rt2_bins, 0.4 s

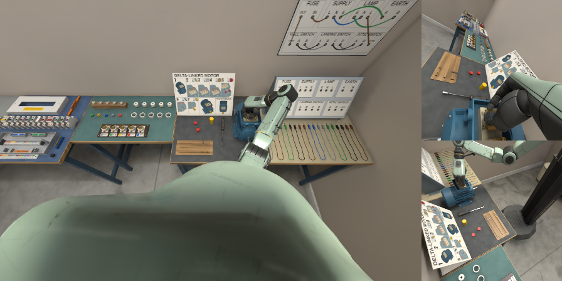R 690 -13 204, 1 5 -100, 21 98 6, 0, tips 21 44 148, 22 68 150, 8 55 75, -13 51 68. Base. Camera 92 21 914, 46 15 -88, 31 -95 0

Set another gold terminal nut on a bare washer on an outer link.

0 128 128 128 128 128 128 249 127 117 131 127 139 131 128 128 128 128 128 128 128 128 128
